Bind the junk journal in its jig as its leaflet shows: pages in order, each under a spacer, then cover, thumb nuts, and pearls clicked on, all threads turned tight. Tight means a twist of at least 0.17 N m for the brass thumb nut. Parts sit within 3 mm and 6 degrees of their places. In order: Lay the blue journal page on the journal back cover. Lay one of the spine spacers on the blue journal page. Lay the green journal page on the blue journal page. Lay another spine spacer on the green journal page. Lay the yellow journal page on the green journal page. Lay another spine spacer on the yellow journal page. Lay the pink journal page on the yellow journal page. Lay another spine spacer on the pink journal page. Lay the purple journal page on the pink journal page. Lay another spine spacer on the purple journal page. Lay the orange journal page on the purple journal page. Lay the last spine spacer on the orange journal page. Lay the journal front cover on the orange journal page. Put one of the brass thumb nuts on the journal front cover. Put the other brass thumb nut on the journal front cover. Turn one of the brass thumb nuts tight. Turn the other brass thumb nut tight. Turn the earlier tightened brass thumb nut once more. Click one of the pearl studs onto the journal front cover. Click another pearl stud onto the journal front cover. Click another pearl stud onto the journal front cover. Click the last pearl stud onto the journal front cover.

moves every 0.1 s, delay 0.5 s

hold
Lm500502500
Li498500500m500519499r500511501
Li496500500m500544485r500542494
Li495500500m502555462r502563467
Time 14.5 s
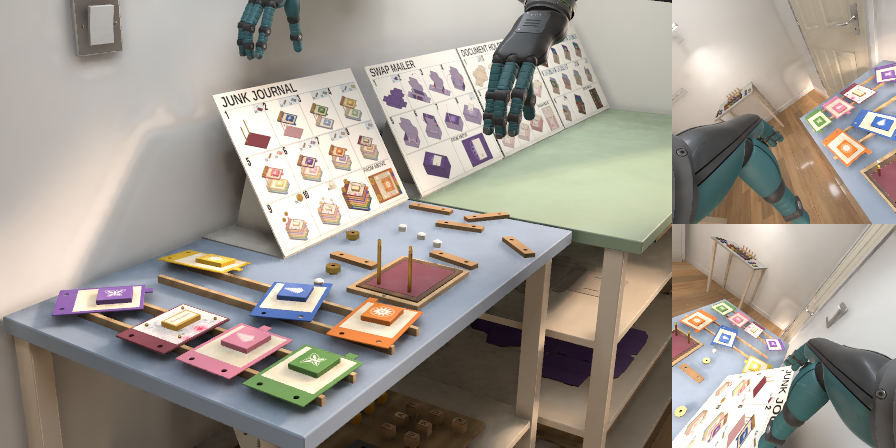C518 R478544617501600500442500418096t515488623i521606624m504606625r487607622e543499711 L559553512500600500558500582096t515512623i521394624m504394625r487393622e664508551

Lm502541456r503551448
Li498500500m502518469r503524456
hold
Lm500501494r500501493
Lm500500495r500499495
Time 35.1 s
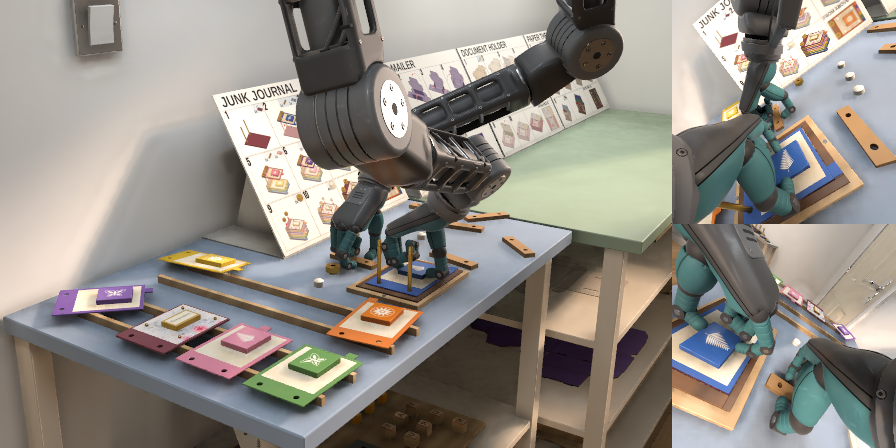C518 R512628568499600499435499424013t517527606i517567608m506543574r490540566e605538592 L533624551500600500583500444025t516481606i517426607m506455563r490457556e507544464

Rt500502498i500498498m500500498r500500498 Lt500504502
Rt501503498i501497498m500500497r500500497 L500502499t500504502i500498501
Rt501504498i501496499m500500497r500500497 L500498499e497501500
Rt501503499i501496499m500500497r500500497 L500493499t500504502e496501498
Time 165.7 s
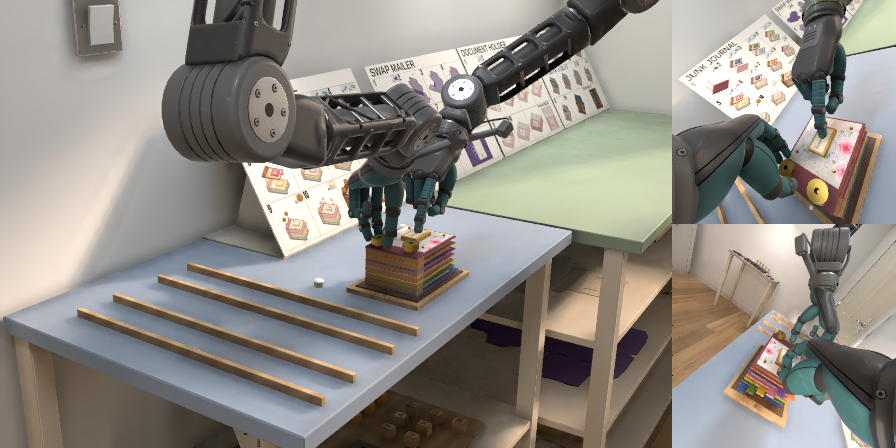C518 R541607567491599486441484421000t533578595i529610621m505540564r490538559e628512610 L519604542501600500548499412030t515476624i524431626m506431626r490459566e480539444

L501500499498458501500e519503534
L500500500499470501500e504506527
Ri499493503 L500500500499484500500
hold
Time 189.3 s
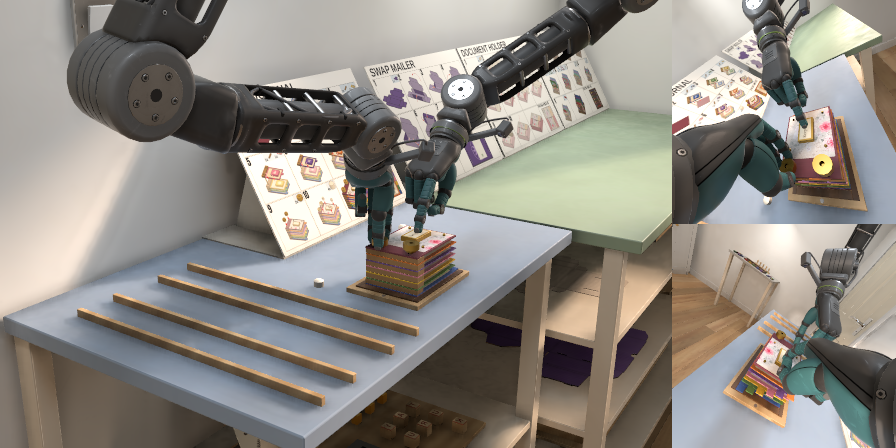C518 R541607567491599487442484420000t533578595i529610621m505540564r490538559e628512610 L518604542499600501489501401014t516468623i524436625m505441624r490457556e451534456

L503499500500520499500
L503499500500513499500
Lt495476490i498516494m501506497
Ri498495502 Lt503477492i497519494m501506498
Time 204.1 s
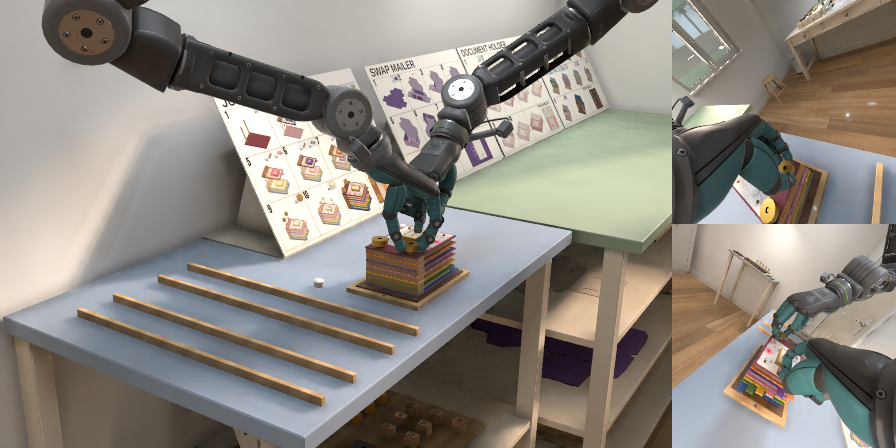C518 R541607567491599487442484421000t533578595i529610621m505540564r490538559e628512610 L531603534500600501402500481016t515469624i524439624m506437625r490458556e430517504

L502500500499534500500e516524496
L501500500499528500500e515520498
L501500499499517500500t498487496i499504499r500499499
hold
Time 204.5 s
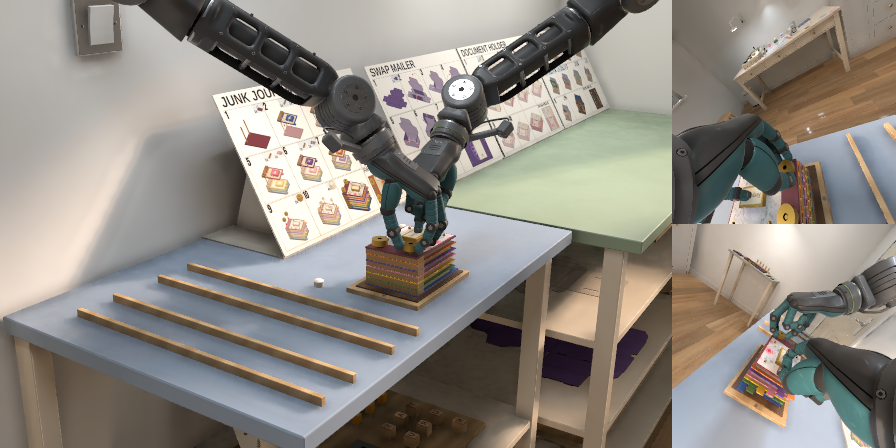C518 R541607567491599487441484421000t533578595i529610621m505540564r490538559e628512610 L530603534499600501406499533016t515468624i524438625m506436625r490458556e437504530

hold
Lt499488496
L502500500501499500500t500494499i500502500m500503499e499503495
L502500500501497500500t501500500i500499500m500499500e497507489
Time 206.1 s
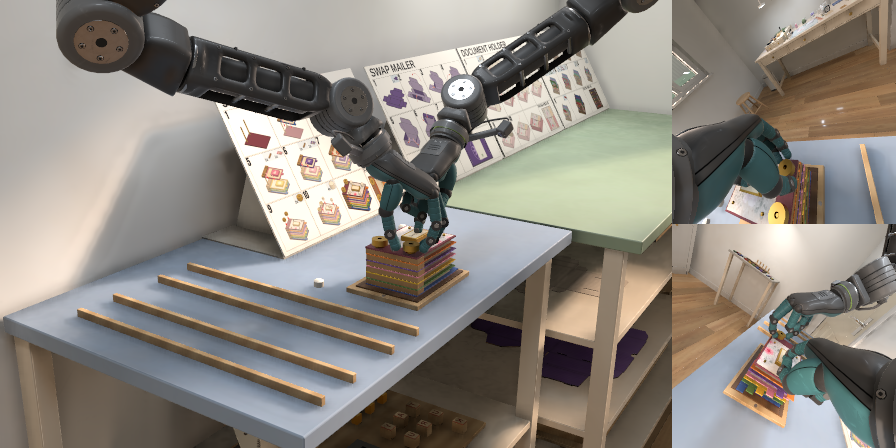C518 R541607567491599487442484421000t533578595i529610622m505540564r490538559e628512610 L530603535499600500400499493027t515474625i524433625m506432625r490457556e433523496

L501500500501446501500e566510448
L501499500501444501500r500500501
L501499501501443501500e574505472
L502499501501443501500
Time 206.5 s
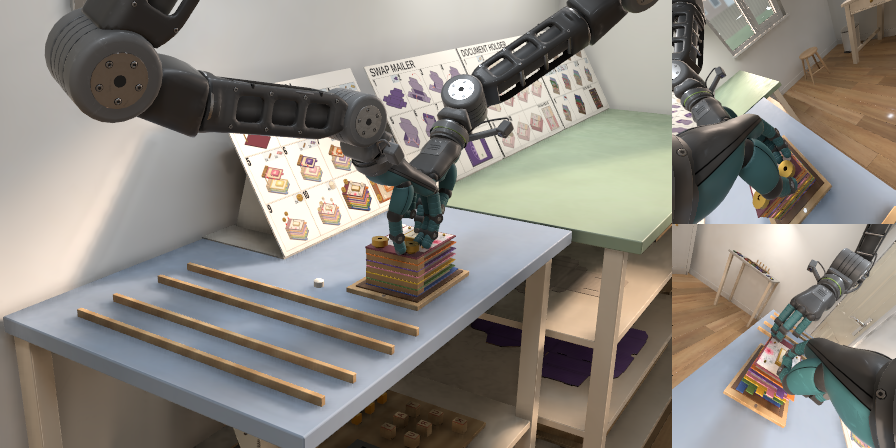C518 R541607567491599486442484421000t533578595i529610622m505540564r490538559e628512610 L530603535500600499428500430029t515475625i524431625m506431625r490459564e443532464

L501500502501443502500e575502497
L501499501500443501500
Ri499494503 L501499502500443501500e565501518
L501499501500443501500
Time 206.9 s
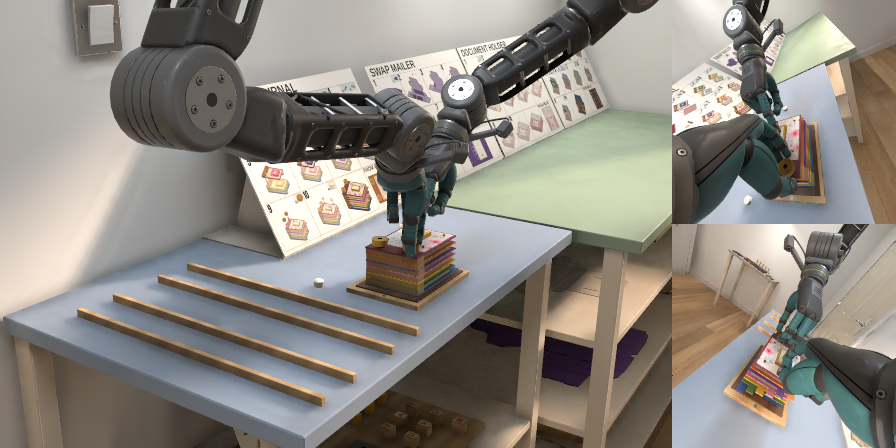C518 R541607567491599486441484421000t533578595i529609621m505540564r490538559e628512610 L530604534501600499495499400030t515475625i524431625m507431625r490460566e469536443

L500499502500443502500
Ri499495502 L501500501499443501500e551496537
L501500501500447501500e527505541
L500499502500457501500e508509536
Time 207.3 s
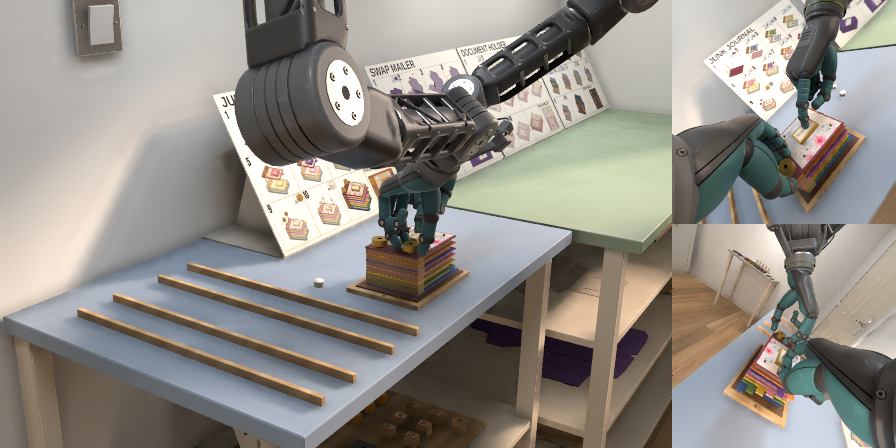C518 R541607567491599487441484421000t533578595i529610621m505540564r490538559e628512610 L530604534501600500568499427030t515475625i524431625m507431625r490460566e498536439

L500499501499471500500e501508525
L500499501499485500500
Ri500495501
hold
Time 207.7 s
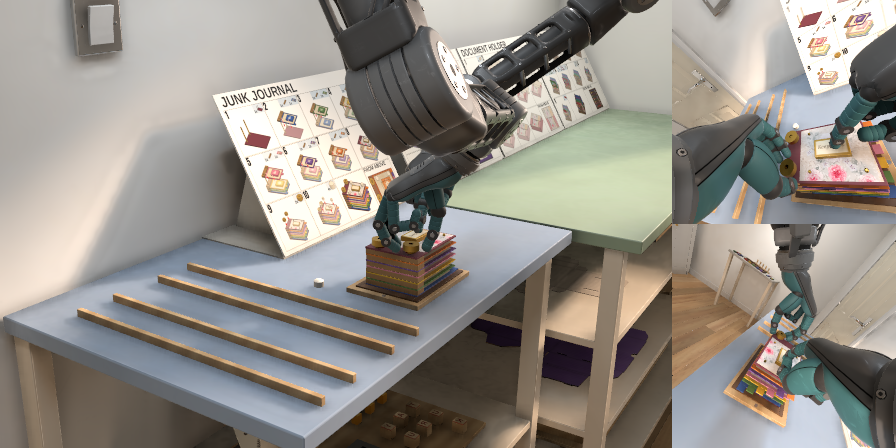C518 R541607567491599487441484421000t533578595i528610622m505540564r490538559e628512610 L530604534501600500600499498030t515475625i524431625m507431625r490460566e521535450

Ri500494501
Ri499492502 L501500501500501500500t500494500i500503501m500505501
L501500501500502499500m500505501e493503501
Ri499492503 L501500501501504499500t500494500i500504500m500505500e488505500
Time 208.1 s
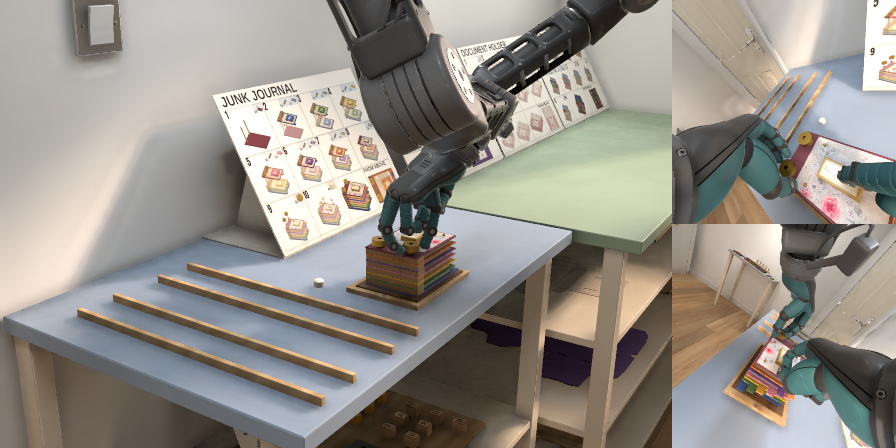C518 R541607567491599487442484421000t533578595i529611622m505540564r490538559e628512610 L530604534500600500591500541030t515475625i524431625m507431625r490460566e524538460

Ri499491503 L499500500501506500500t500495500i500506500m500507500e485506499
L500500499500511500500t500500499i500506500m500502500
L500500500500521500500i500503500m500501499
L500500500500532500500t500492498i499502499m499503498r500500499
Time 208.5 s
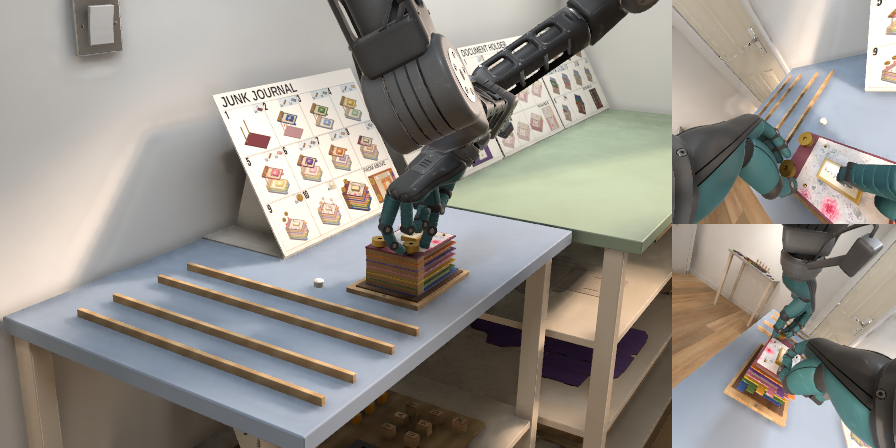C518 R541608567491599487441484421000t533578595i529611621m505540564r490538559e628512610 L530604534500600499591500542028t515474625i524431625m507431625r490460566e524538461

L500500500500544500500t501486497i499504498m499506498r500500497
L500500500500552500500i499505498
L500500500500555500500t500489497m500506498r500500497
L500500500500555500500t500488497i499506498r500500497
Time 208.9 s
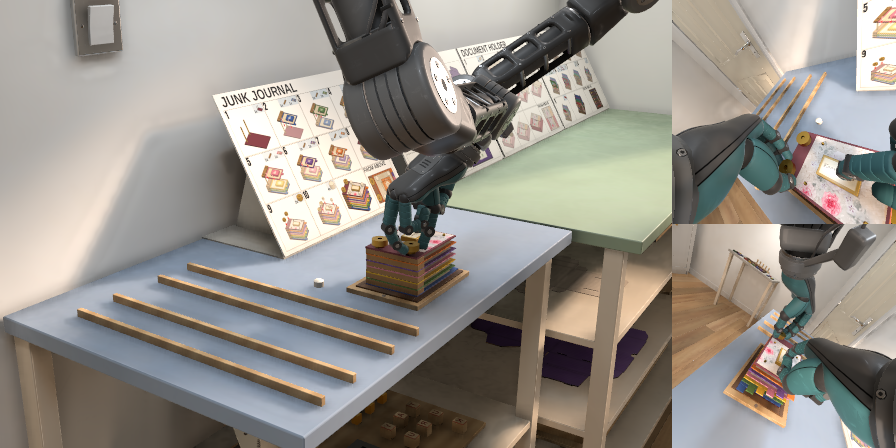C518 R541607567491599487441484421000t533578595i529610621m505540564r490538559e628512610 L530603534500600500594500533019t515471625i524436626m507437627r490460566e519540460

Ri500491503 L500500500500555499500t500487496i499507498m500507497e433497492
L500500500500555499500t500485496i499507498r500500497
L499500500500555499500
L500500500501555499500r500499497e434487511
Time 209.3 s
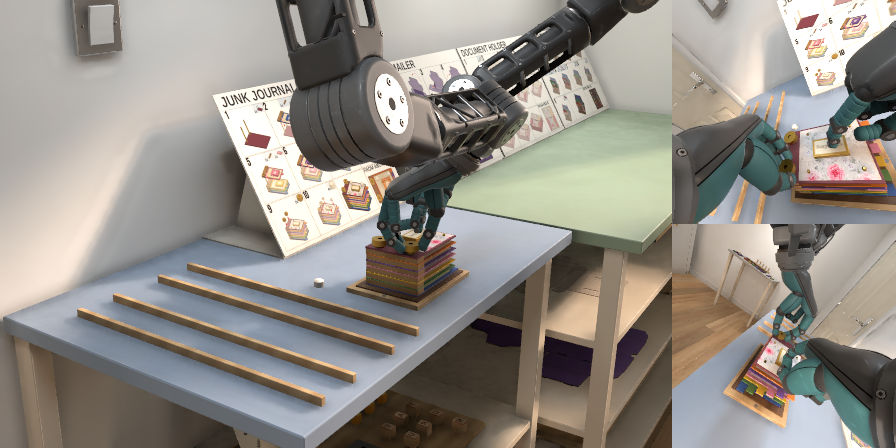C518 R541607567491599487441484421000t533578595i528610621m505540564r490538559e628512610 L530604534500600500597500476017t516469624i524436626m506437626r490460564e503542453

Ri499492503 L500500500501555499500t499486495r500499497
L500500500500555499500
L500500500499554499500e444481541
L500500501500552499500t499486496r500499499
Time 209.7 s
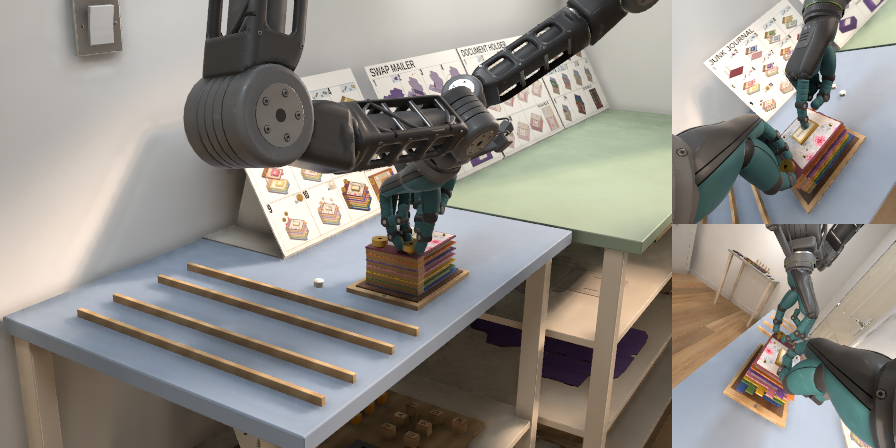C518 R541607567491599487441484421000t533578595i529609621m505540564r490538559e628512610 L530604535500600500552500415016t516468624i524437625m506438626r490459561e477541450

Ri499492503 L500500501500550499500e454476565
L501500501499549499500
Ri499493503 L501500501499548499500e472469583
L501500501499547499500
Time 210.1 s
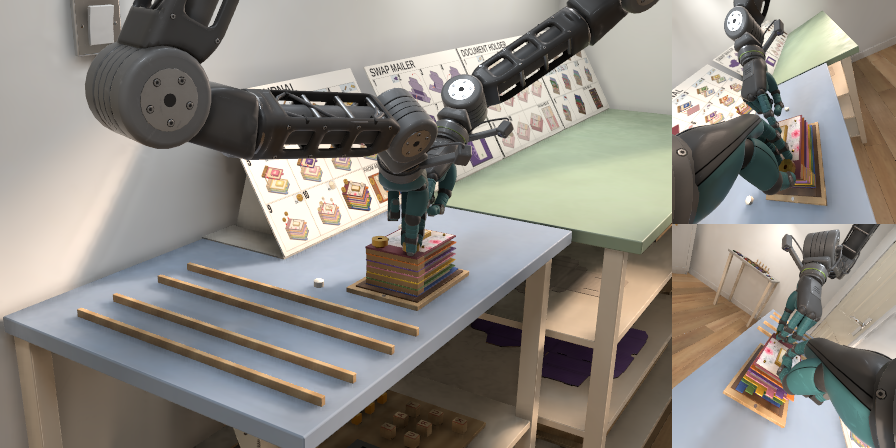C518 R541607567491599487441484421000t533578595i529609621m505540564r490538559e628512610 L530604535499600500477500403016t515468624i524437625m506437626r490458557e452535457

L501500500499543499500
L501500501499539500500
Ri498492502 L500500500499536501500e521456581
L500501501499535501500e523474553
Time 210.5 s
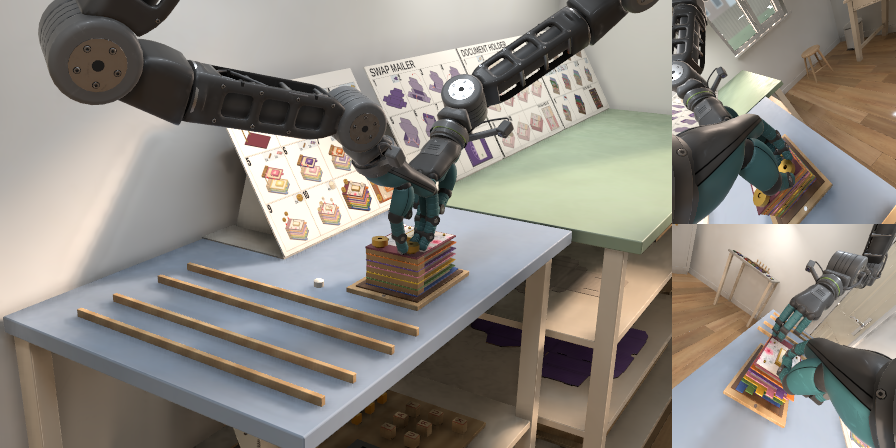C518 R541607567491599487441484421000t533578595i529609622m505540564r490538559e628512610 L530603535499600501418500442016t514468624i524437625m506437626r490458556e434526481

L501501500499536501500e519499522
Ri499493502 L501500500499537500500e515517503
L502500499499536500500e515524496
L501500499499533500500e516523496
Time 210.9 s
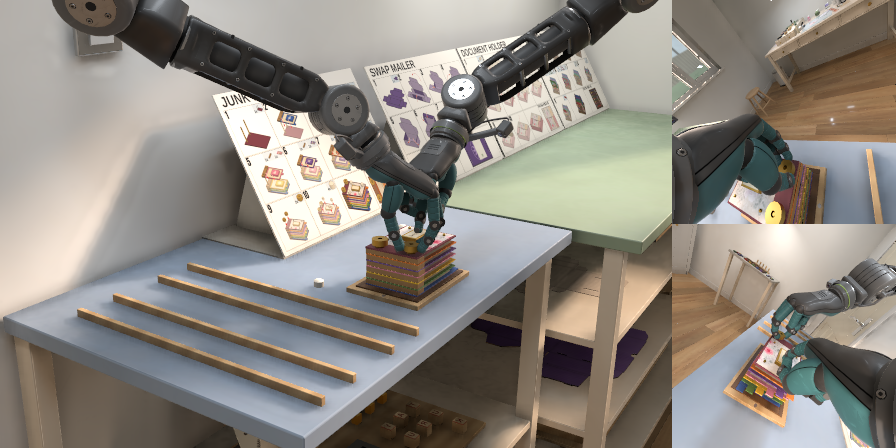C518 R541607567491599487442484421000t533578595i529610622m505540564r490538559e628512610 L530603534500600501400500500016t514469624i524438625m506438626r490458556e431510517

L501500499499526500500e515518498
L501501499500514500500
hold
Ri500493502
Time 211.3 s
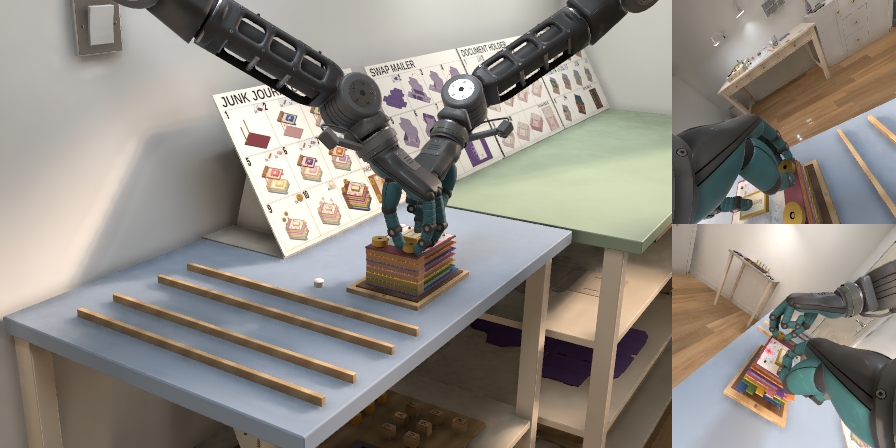C518 R541607567491599486442484420000t533578595i528609622m505540564r490538559e628512610 L530603535500600501413499549016t514468624i524437625m506437626r490458556e439506530

hold
hold
Ri499493503 L501500499t501491498i499504499m500505499e500504497
L502500499500497500500t500499500i500501500m500501500e498508490
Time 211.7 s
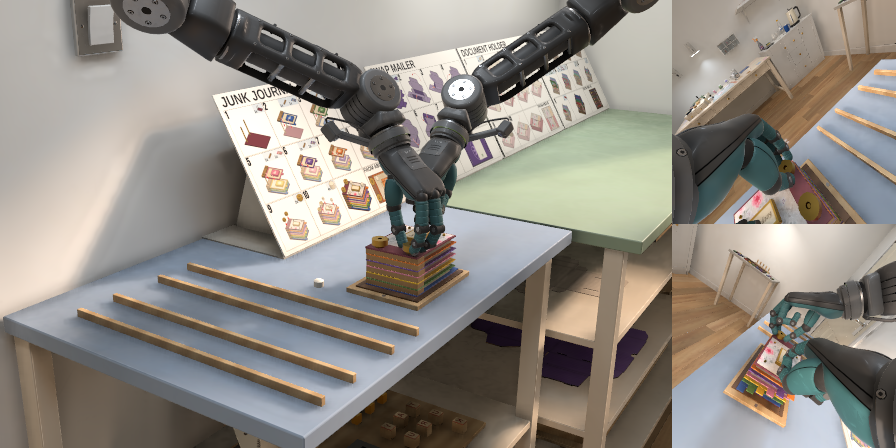C518 R541607567491599487442484420000t533578595i528610621m505540564r490538559e628512610 L531603535500600500435500576016t514468624i524437625m506437626r490458556e444513529

L501500499500486500500t500502500i500498500m500498500e490511478
L500500500500472500500t500503500i500496500m500496500
L500501500500458500500t500506500i500493500m500493500r500501502
L500500500500449500500t501505499i500495500r500501505
Ri499492502 L500500499500446500500m501497499r500501505
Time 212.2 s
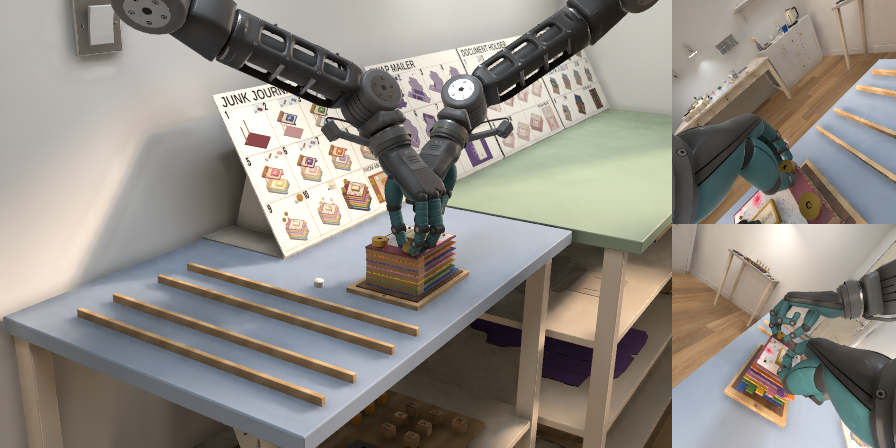C518 R541608567491599487441484421000t533578595i529610621m505540564r490538559e628512610 L531603535500600500435500576016t514469625i524437625m505437626r490458556e444513528

L501499499501446500500t501501500r500501506
L502499499501447500500r500501505
L502499500501449500500t500499500r500501504
L501500500501450500500
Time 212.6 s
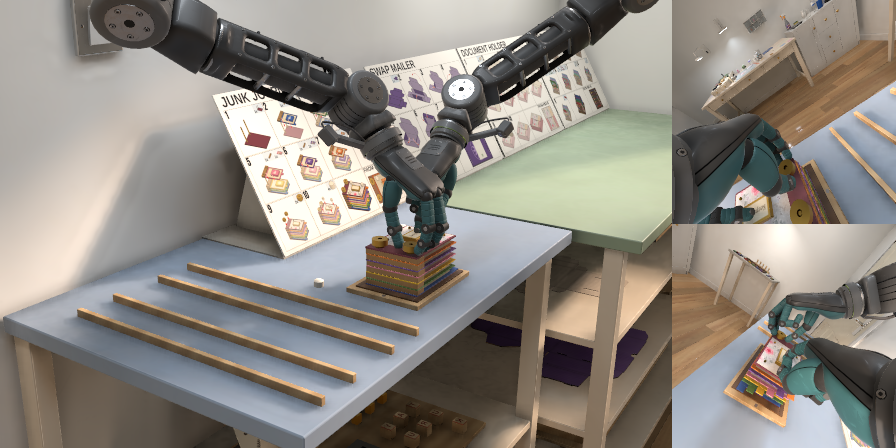C518 R541607567491599487441484421000t533578595i529610621m505540564r490538559e628512610 L531603535500600500413500549025t514473625i524433625m505433626r490458556e437517517

L500500500501451500500
L499501500501450500500
Ri500493503 L499500501501448501500
L501500501501446501500e565511447
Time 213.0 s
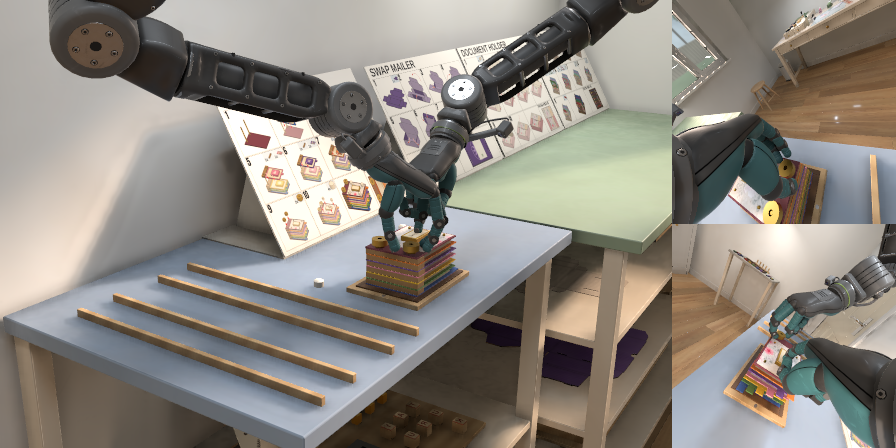C518 R541607567491599487442484421000t533578595i529609621m505540564r490538559e628512610 L531603535500600499403500477031t515476625i524431625m506431625r490460564e433524491

L501499501501444501500
L500500501501443501500e573507471
L501500500501443501500
L501499501501443502500e574504495
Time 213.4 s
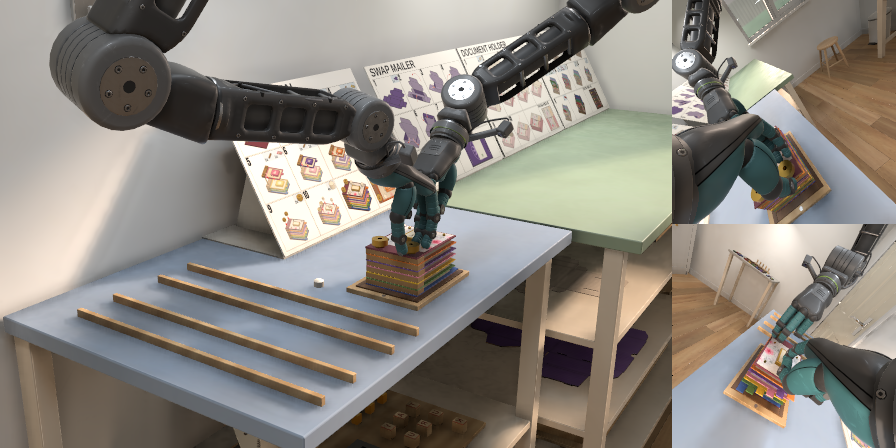C518 R541607567491599486441484421000t533578595i529609621m505540564r490538559e628512610 L530604535501600499441500420030t515475624i524431625m506431625r490460566e447533460

Ri499493502 L501499501500443502500
L500499502500443501500e567501516
L501499501500443501500e562500524
L500499502500443501500
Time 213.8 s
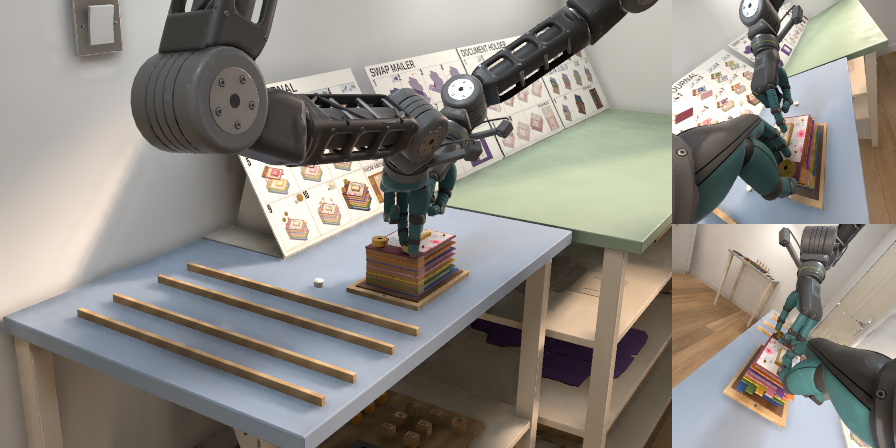C518 R541607567491599486441484421000t533578595i529610622m505540564r490538559e628512610 L530604534502600499514499401030t515475624i524431625m506431625r490460566e473537442

L501500501499443501500e554496534
L501500500499446501500e532502539
L500499501500456501500e512507536
L499499502500469501500e502507526
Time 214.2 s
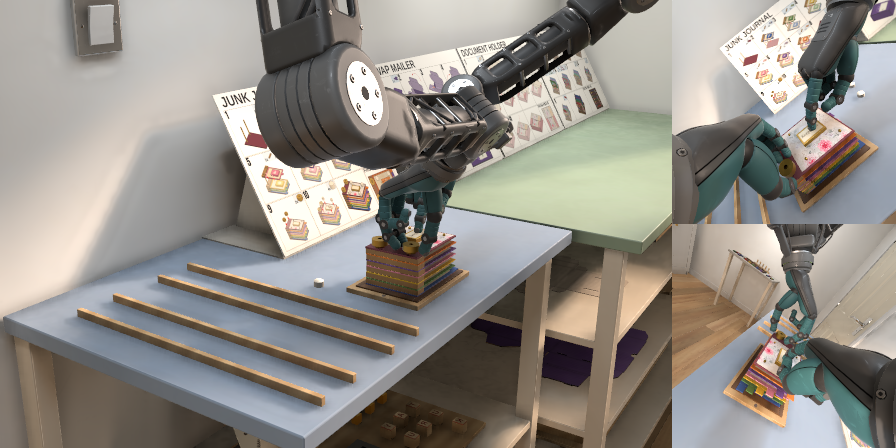C518 R541607567491599487441484421000t533578595i529610621m505540564r490538559e628512610 L530604534501600500580499440030t515475624i524431625m506431625r490460566e502537442

L500499501499484500500
hold
hold
L500500500500500500500
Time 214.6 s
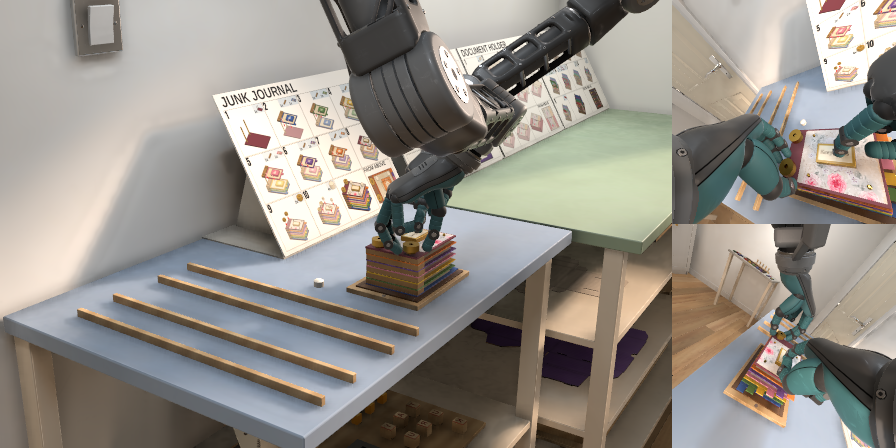C518 R541607567491599487441484421000t533578595i529610621m505540564r490538559e628512610 L530604534501600500599499514030t515475624i524431625m506431625r490460566e521537454

Lt500496500i500505500m500504500
L500500500500502500500e493503501
L500500500500504500500t500496500i500505500m500504500e488505501
L500500500500506500500t500496500i500505500m500504500e485506501
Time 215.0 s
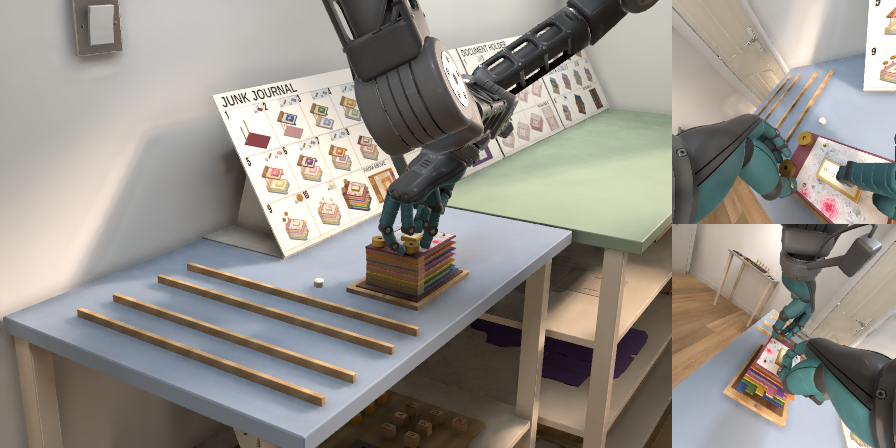C518 R541607567491599487441484421000t533578595i529610621m505540564r490538559e628512610 L530604534500600500591500541030t515475624i524431625m506431625r490460566e522539461

L500500500500510500500t500496500i500505500m500504500
L500501500500520500500t500501500i500505500m500504500
L500501500500531500500t500497499i499502499m500501499
L500501500500543500500t501491497i499504498m500503498r500499498
L501500500500551499500t501484496i498506498m500504498r500500497
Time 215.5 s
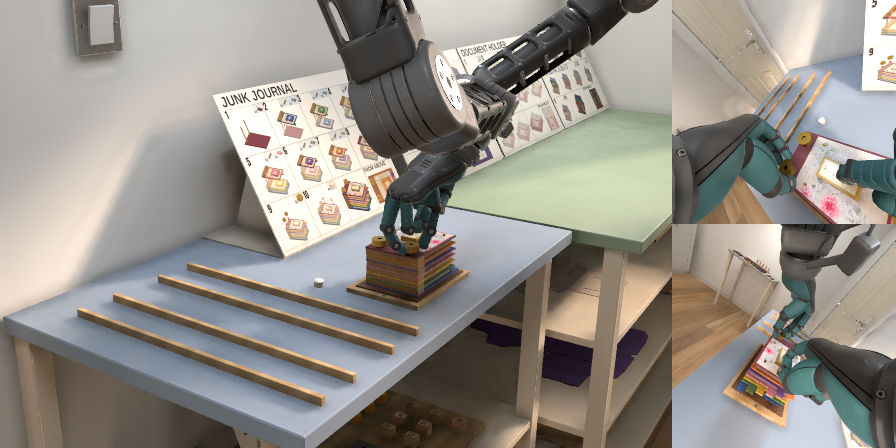C518 R541607567491599487441484421000t533578595i529610621m505540564r490538559e628512610 L530604534500600500592500539022t515472624i524435625m506434625r490460566e520540461

L500500499500554499500t501486496m500505498
L500500499501555500500i499507498m499506498r500500497
L499500499501555500500r500500497e434497492
L499500499500555500500
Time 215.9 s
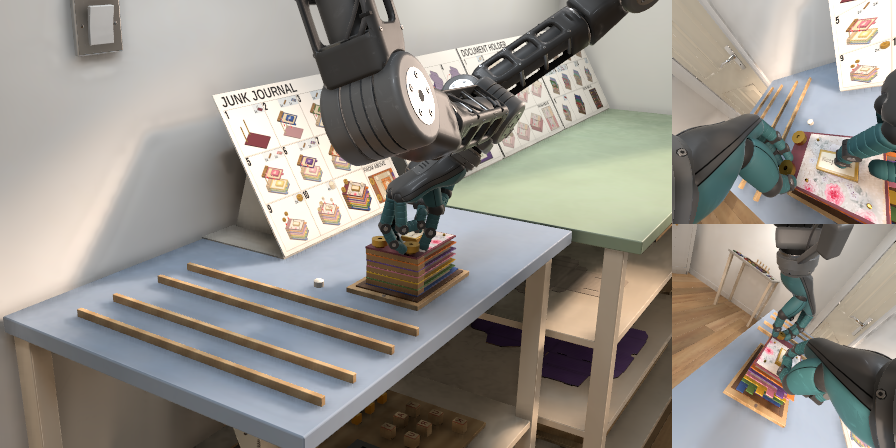C518 R541607567491599487441484421000t533578595i529610621m505540564r490538559e628512610 L530604535500600500599500513019t515472624i524438626m506437625r490460566e512542459

L499500500500555499500t500487497m500506498r500500497e433489505
L499500500500555499500
L499500500500555499500e437483519
Ri499494503 L499500500500555499500t499487496r500499498
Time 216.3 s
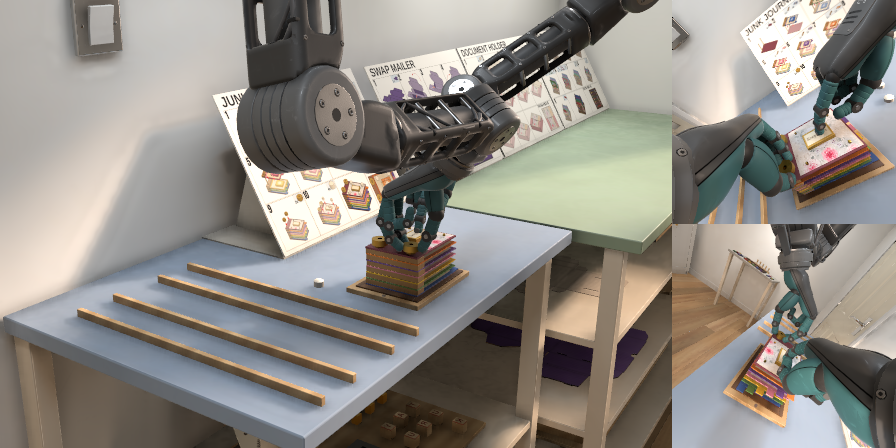C518 R541607567491599487441484421000t533578595i529610621m505540564r490538559e628512610 L530604535500600500582500443017t516469624i523438626m506437625r490460562e490543452

L499500500500555499500e443480540
L500500501500554499500
L500500501499551499500r500499499
Ri499492502 L499500501499549499500e466474567
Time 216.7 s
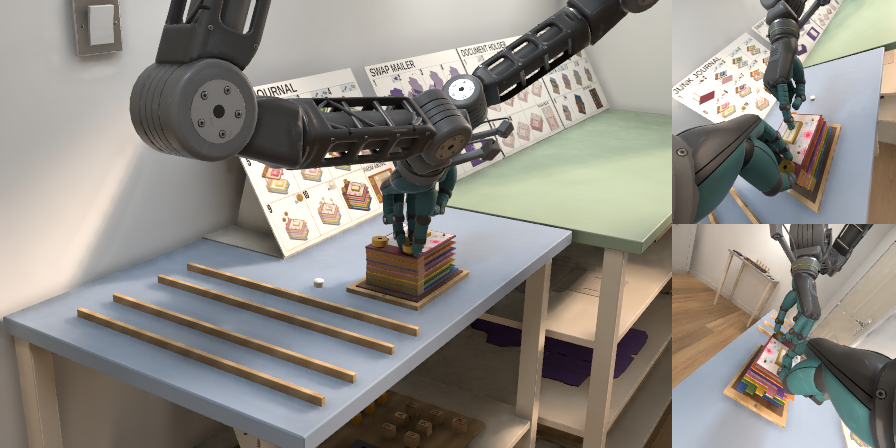C518 R541607567491599487441484421000t533578595i529610621m505540564r490538559e628512610 L530604535500600500518500402017t516469624i524438625m506437625r490460559e464539453

L500500501499548499500e475472572
Ri499493502 L501500501499547499500
L501499502499544500500
Ri499494502 L500499501499540500500
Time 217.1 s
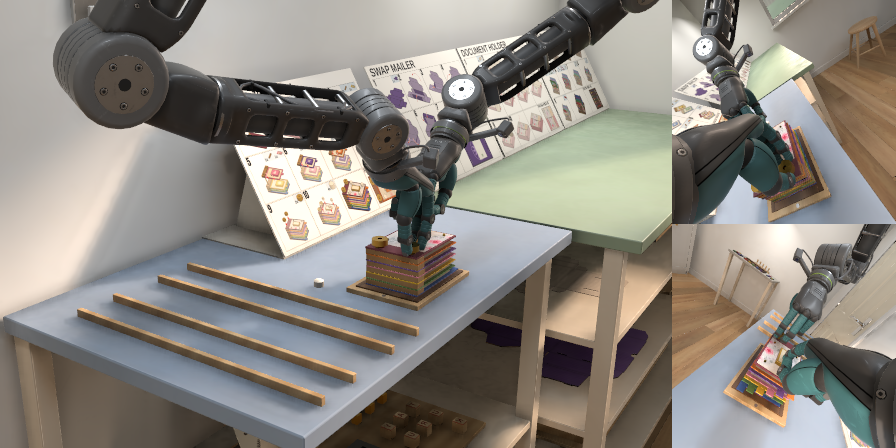C518 R541607567491599487441484421000t533578595i529610622m505540564r490538559e628512610 L530604535499600501443501418017t515469624i524438625m506437625r490459557e441531468

L500500501499537500500e518460578
L500501502499538500500e522476553
L501501501499540501500e521500525
L501500500499542500500e519518505
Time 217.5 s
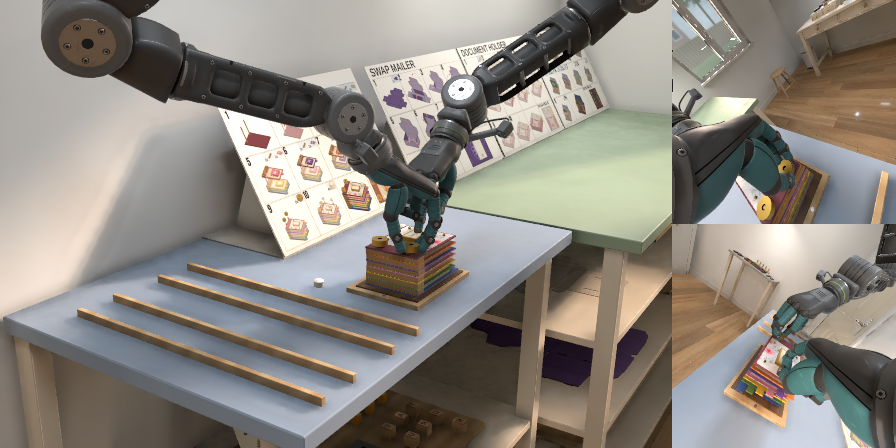C518 R541607567491599487442484421000t533578595i529610622m505540564r490538559e628512610 L531604534500600501404500472017t514469624i524439625m506437625r490458556e430520497

L502500500499538500500e518524497
Ri500493502 L502500500499531500500e518522498
L502500500499519500500
hold
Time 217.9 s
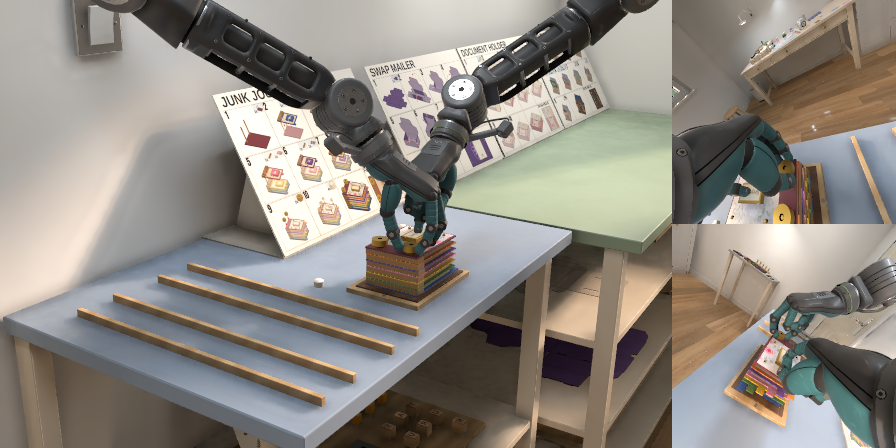C518 R541607567491599487442484421000t533578595i529610621m505540564r490538559e628512610 L530604534500600501404500527016t515469624i524439625m506437625r490458556e435505527

hold
hold
L502500500500499501500t500493498i499503499m500503499e501504496
L502499501500497501500t500499500i500501500m500501500e499508490
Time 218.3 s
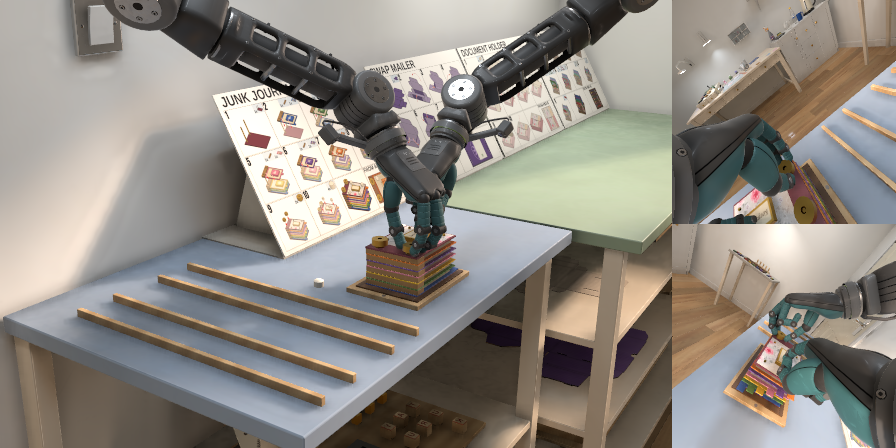C518 R541607567491599487442484420000t533578595i529610621m505540564r490538559e628512610 L530604534500600501430500571016t515469624i524439625m506437625r490458556e442512527

L502499501500486500500t500502500i500498500m500498500e491511478
Ri499493503 L501500500500473500500t500503500i500496500m500496500
L499500500500459500500t500504500i500493500m500494500r500501502
L499500500500449500500t500504500i500494500m500496500r500501505
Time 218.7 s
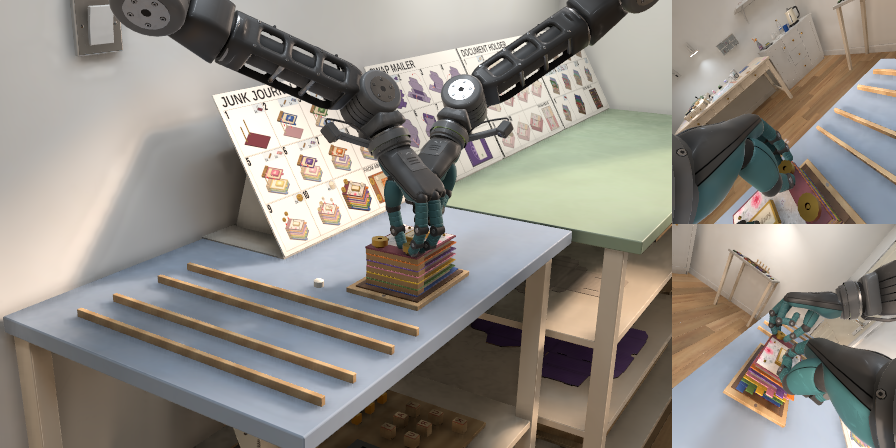C518 R541607567491599487441484421000t533578595i529610621m505540564r490538559e628512610 L531604534500600500435500576017t515469624i524439625m506437625r490458556e443514528

L500500499500446500500t500502500r500501505
L501500498501446500500r500501506
L502500499501448499500r500501505
L501500499501449499500
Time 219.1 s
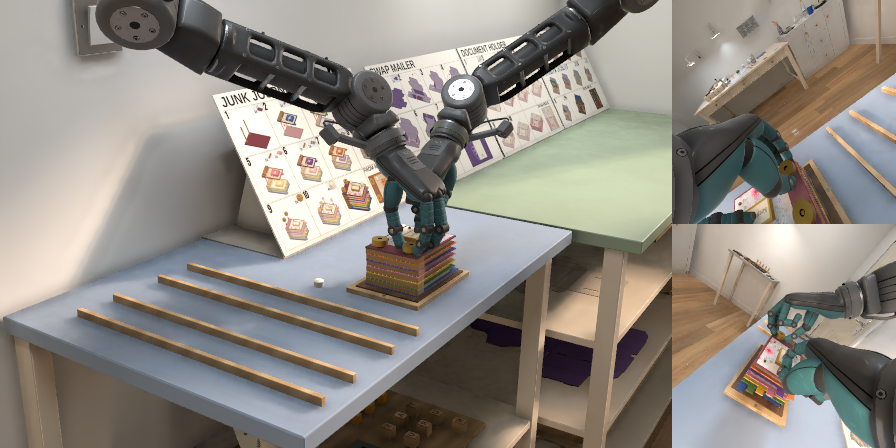C518 R541607567491599487441484421000t533578595i529610621m505540564r490538559e628512610 L531604535499600500417500556023t515473624i524436625m506434625r490458556e440517520

Ri499493502 L500500500501451500500r500500502
L500500499501451501500
L500500499501450501500
L500501499500448501500
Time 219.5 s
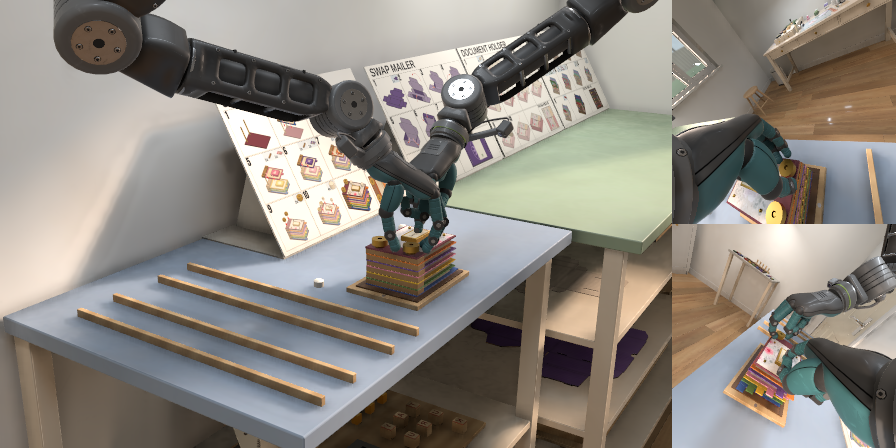C518 R541607567491599487442484421000t533578595i529610622m505540564r490538559e628512610 L531604535499600500401499485029t515475624i524431625m506431625r490460563e432522498

L500500500500446501500e564511449
L500500500501445501500
L500500501501444501500e573506471
L501500500500443501500
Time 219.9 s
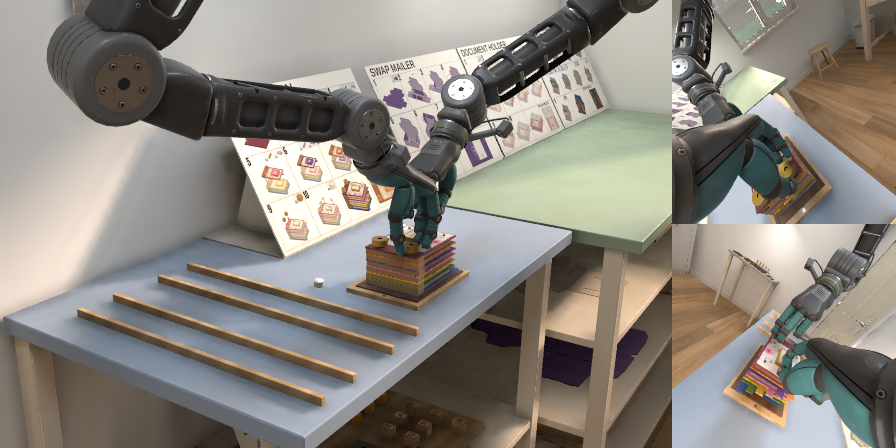C518 R541607567491599486442484421000t533578595i529610621m505540564r490538559e628512610 L530604535501600500434500425029t515475624i524431625m506431625r490460566e442532466

L501500501500443502500e575503495
L501500500500443502500
L500500500500443501500e565501517
L501500500499443501500
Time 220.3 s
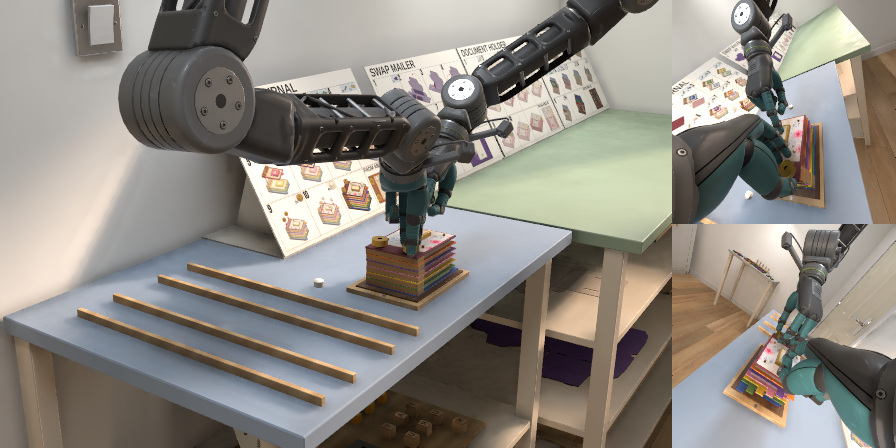C518 R541607567491599486442484421000t533578595i529610621m505540564r490538559e628512610 L530604535501600500504500400029t515475624i524431625m506431625r490460566e467536444

L500500501499443501500e560496530
Ri499494502 L502500500499443500500e553496535
L501500500499446500500e530503539
L501500500499456501500e512507536
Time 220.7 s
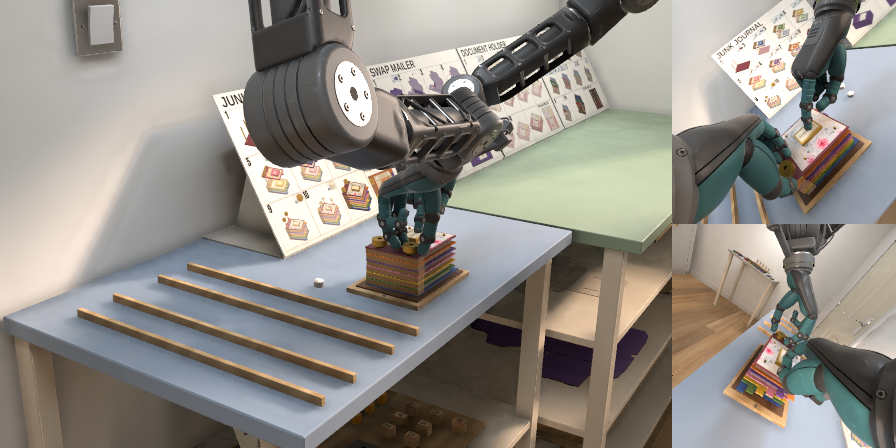C518 R541607567491599487441484421000t533578595i529610621m505540564r490538559e628512610 L530604535501600501574500433029t515475624i524431625m506431625r490460566e496537440

L499499500499469501500e502507527
L501499500499484500500
L501500500
L501500500
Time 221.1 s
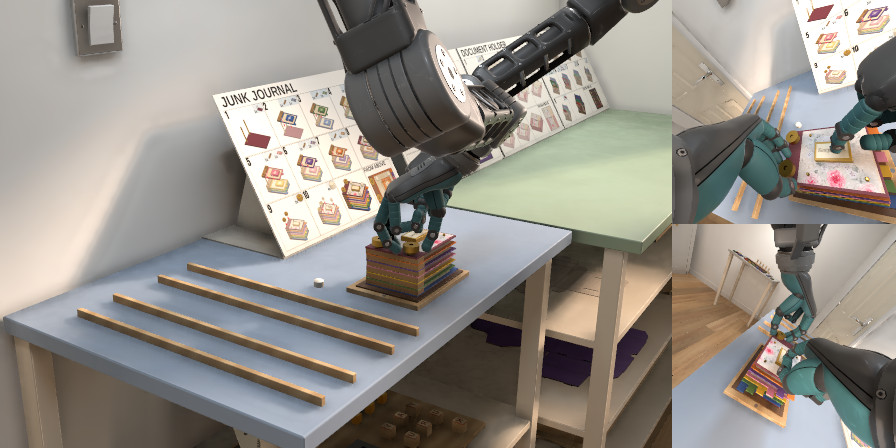C518 R541607567491599487441484421000t533578595i529610621m505540564r490538559e628512610 L530604534501600501600499506029t515475624i524431625m506431625r490460566e519536450

hold
Ri499493503 Lt500495500i500505500m500504500
L500500500499502500500e494504502
L500500501499504500500t500495500i500505500m500504500e489506502
